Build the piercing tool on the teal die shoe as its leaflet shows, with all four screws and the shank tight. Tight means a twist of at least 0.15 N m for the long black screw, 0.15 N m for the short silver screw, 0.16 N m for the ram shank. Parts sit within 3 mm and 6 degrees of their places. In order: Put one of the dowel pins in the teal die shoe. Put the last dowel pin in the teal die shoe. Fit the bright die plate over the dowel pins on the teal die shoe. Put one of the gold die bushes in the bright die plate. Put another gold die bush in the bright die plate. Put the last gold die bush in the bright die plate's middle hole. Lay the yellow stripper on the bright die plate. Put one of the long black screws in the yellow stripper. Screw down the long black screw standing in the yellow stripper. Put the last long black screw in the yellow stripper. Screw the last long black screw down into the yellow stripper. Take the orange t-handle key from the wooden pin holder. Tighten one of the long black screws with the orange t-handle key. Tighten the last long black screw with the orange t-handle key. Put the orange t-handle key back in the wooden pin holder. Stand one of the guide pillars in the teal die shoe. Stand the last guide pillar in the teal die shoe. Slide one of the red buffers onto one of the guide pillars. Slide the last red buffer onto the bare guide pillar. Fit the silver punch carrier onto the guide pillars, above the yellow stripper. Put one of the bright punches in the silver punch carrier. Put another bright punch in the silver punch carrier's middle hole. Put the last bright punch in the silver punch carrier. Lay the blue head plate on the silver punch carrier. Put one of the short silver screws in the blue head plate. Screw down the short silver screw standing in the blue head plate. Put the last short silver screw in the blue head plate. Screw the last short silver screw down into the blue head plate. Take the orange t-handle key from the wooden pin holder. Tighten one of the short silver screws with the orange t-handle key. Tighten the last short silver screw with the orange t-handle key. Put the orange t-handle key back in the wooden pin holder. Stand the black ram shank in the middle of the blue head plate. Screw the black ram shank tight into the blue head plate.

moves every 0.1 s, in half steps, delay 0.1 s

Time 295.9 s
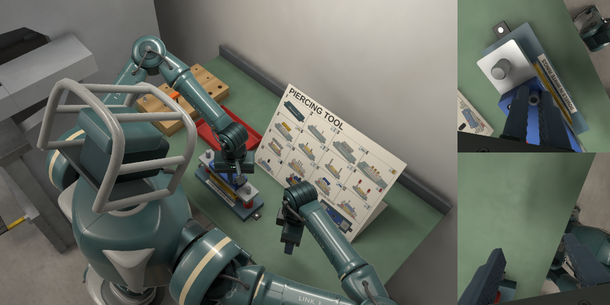C553 R533754371501600500470500405066e561693300 L496760419500600500403500523012e442674461

L500500500500608500500e497514508
L500500500500608500500
L500500500500606500500
L500500500500606500500
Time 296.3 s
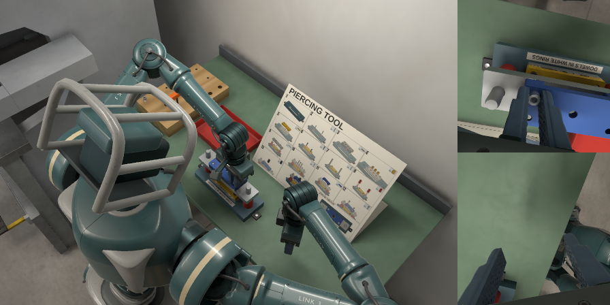C553 R533754371501600500470500405066e561693300 L496760419501600500450500587012e441678463

L500500500500608502500
L498500500500608502500
L500500500500606500500e500510504
L500500500500606500500
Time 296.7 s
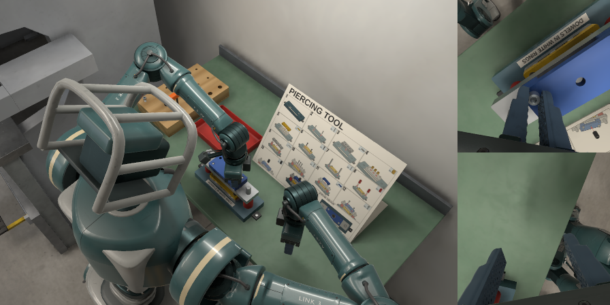C553 R533754371501600500470500405066e561693300 L496760419500600500520500598012e441682464

L500500500500608500500
L500500500500608500500
L500498500500606500500
L500498500500606500500e500508502
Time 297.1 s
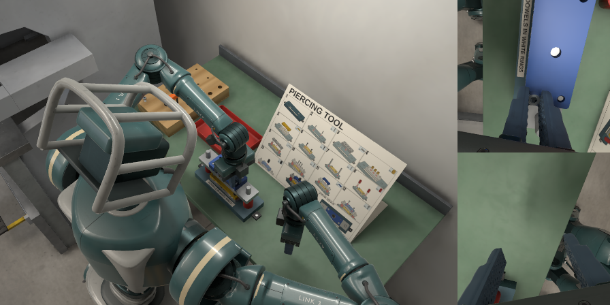C553 R533754371501600500470500405066e561693301 L496760419500600500590500543012e441685466

L500498500500606502500
L500498500502608502500
L500498500502608500500
L500498500500606500500e498504502
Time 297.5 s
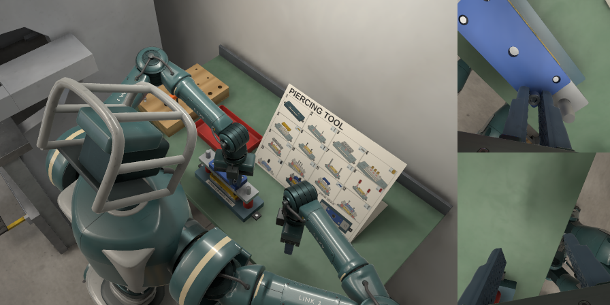C553 R533754371501600500470500405066e561693301 L496760419500600501593500463012e441688466

L500498500500606500500
L500498500500608500500
L500498500500608502500
L500498500500606502500e500506502
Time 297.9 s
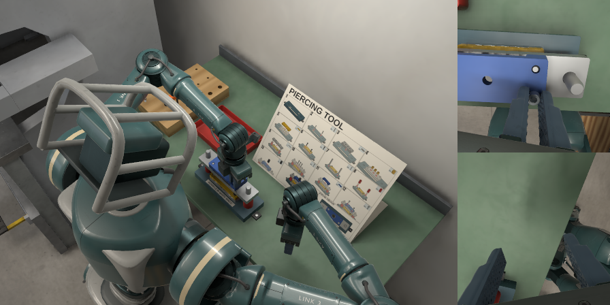C553 R533754371501600500470500405066e561693301 L496760419500600501536501407012e441689467

L500498500500606500500
L500498500500608500500
L500498498500600500511
L500498498500560500500e500494498
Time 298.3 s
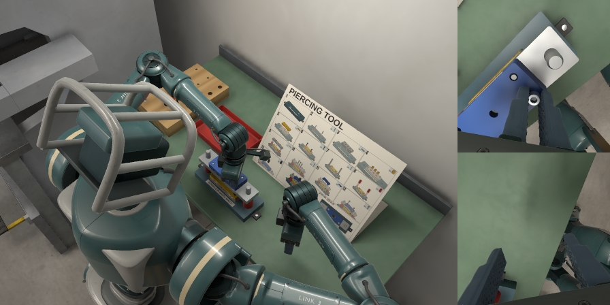C553 R533754371501600500470500405066e561693301 L496760419500600500458501409013e440691467

L500498498500520500500
L500500500
hold
hold
L500502500500454500500
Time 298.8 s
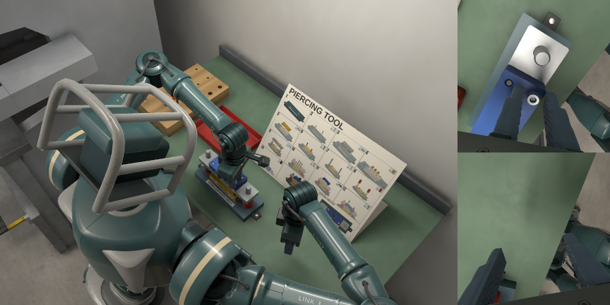C553 R533754371501600500470500405066e561694301 L496759419501600500450501413023e440690467

L500500500500410500500
L500500500500394500500
L500500500500392500500
L500500500500394500500
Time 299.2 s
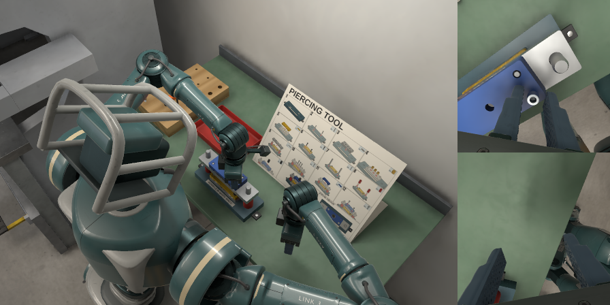C553 R533754371501600500470500405066e561694301 L496760419500600501503501400023e441690467

L500500500498394498500
L500500500498392498500e498490500
L500500502500392500500
L500500502500394500500
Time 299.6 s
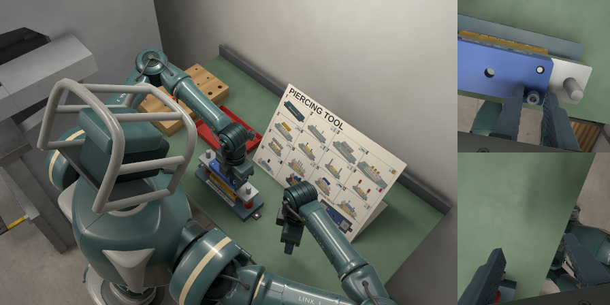C553 R533754371501600500470500405066e561693301 L496759419500600500582500442023e441687466

L500500500500394498500
L500500500500394498500e500486496
L500500500498394500500
L500500500498392500500
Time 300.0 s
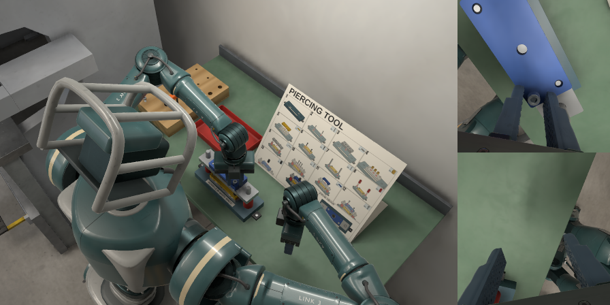C553 R533754371501600500470500405066e561693301 L496760419501600501598499520023e441685466

L500500500500392500500
L500500500500394500500e503482494
L500500500500394498500
L500500500500392498500
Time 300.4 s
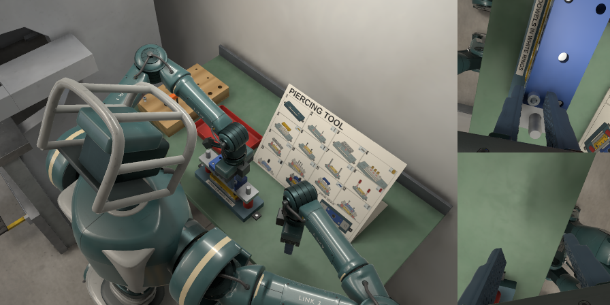C553 R533754371501600500470500405066e561693301 L496760419501600500552499585023e441682465

L500500500500392500500
L500500500500394500500
L500500500500394498500e501484494
L500500500498392498500
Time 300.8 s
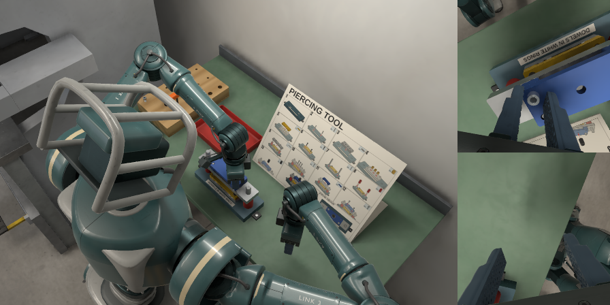C553 R533754371501600500470500405066e561693301 L496760419501600501473499596023e441680464

L500500500498392500500
L500500500500394500500e503480490
L500500500500394500500
L500500500500394500500
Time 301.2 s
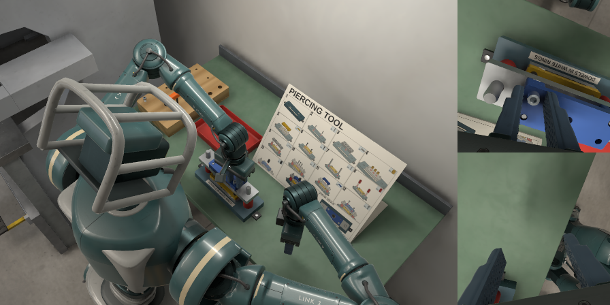C553 R533754371501600500470500405066e561694301 L496760419501600501411500545023e442676462

L500500502500394500500
L500500500500392498500
L500500500500400498500e503476486
L500500500498438500500
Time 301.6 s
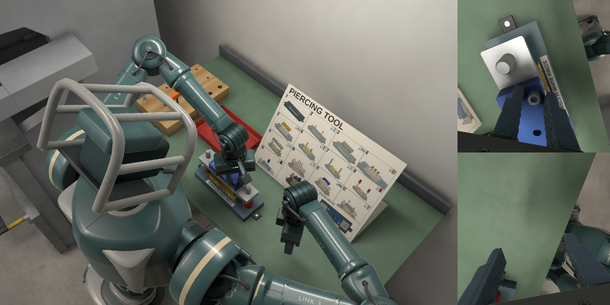C553 R533754371501600500470500405066e561693301 L496760419501600501403501475023e442673460

hold
L500500500500498500500
L500500500500500500477
hold
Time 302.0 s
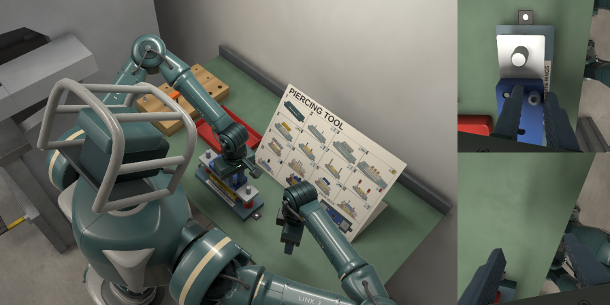C553 R533754371501600500470500405066e561693301 L496760419500600501414501450023e442671459

hold
hold
hold
hold
L500500500502546500500
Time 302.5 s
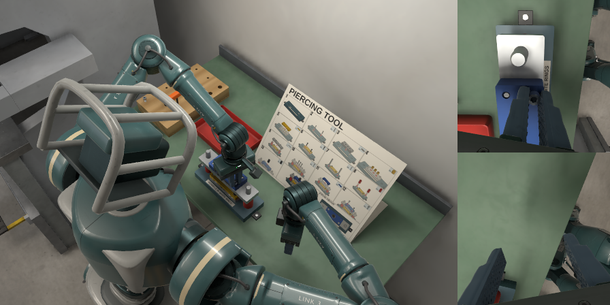C553 R533754371501600500470500405066e561693301 L496760419500600500414500450012e442671459

L500500500502592500500
L500500500500606500500
L500500500500606500500
L500500500500608502500
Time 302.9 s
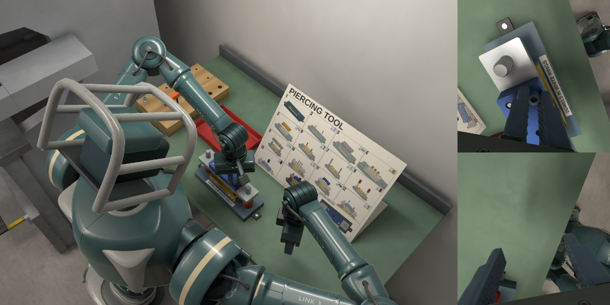C553 R533754371501600500470500405066e561693300 L496760419501600501401501513012e442676462

L500500500500608502500e499512506
L500500500500606500500
L500498500502606500500
L500498500502608500500
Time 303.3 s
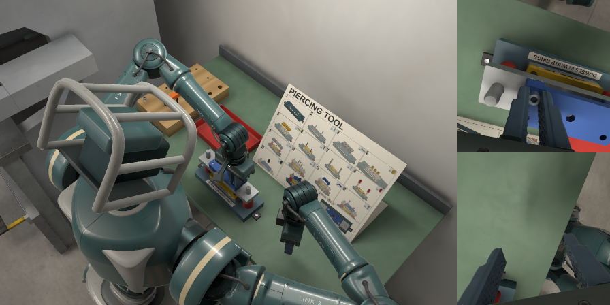C553 R533754371501600500470500405066e561693300 L496760419501600500442500581012e441679463

L498498500500608500500
L498498500500606500500
L498498500500606502500
L498498500502608502500e500506502
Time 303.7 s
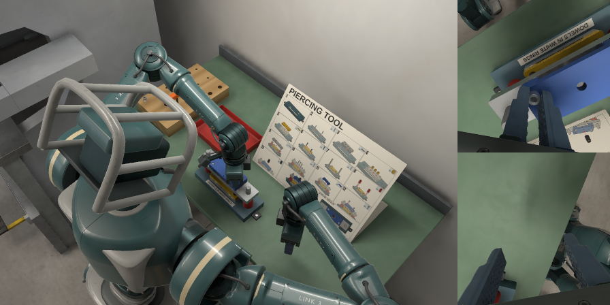C553 R533754371501600500470500405066e561693301 L496760419501600500520500598012e441683465

L500498500502608500500
L500498500500606500500
L500498502500606502500
L500498502502608502500
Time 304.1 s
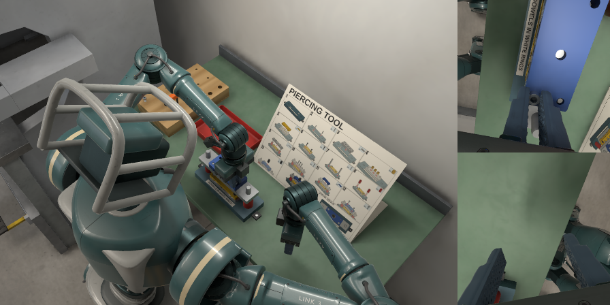C553 R533754371501600500470500405066e561693301 L496760419501600500585499552012e441686466

L500498502502606500500e500506502
L500498502500606500500
L500498502500608500500
L500498500500608500500e500504500
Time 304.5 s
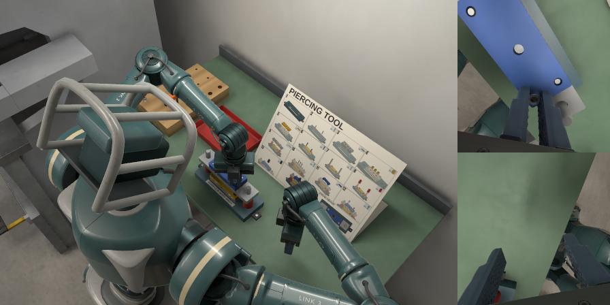C553 R533754371501600500470500405066e561693301 L496760419500600500596500473012e440688467

L500498500502606500500
L500498500502606500500
L500498500502608500500
L502498500500608500500
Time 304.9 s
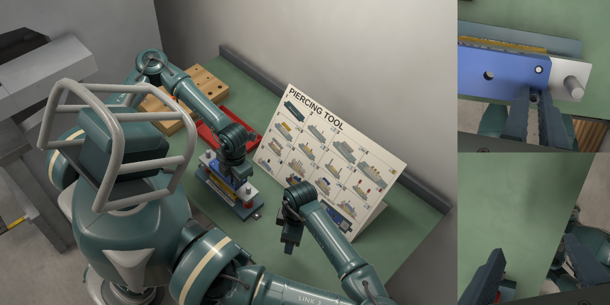C553 R533754371501600500470500405066e561693301 L496760419500600500546500411012e440690467

L500498500500608502500e500500500
L500500500502608502500
L500500500502600500500
L500500500500562500500
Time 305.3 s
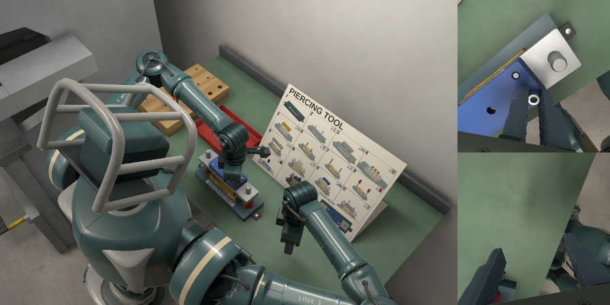C553 R533754371501600500470500405066e561693301 L496760419500600501467501406012e440691467

hold
hold
hold
L500500500500500500511
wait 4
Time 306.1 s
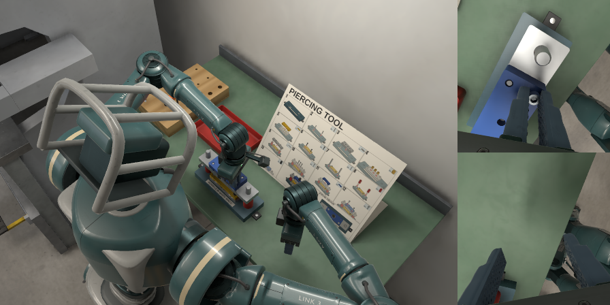C553 R533754371501600500470500405066e561693301 L496760419500600501450501413012e440691467

hold
hold
hold
L498490502
